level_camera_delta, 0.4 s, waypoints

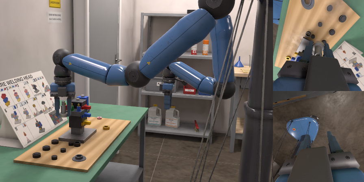R 175 425 1645, 0 100 0, 24 0 97, 53. L -288 370 1270, 0 100 0, -99 0 -13, 35. Base. Camera 1395, 1 21 98, 100 -3 0

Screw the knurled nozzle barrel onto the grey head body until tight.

R500500500 L516442573500460500465 B500500500
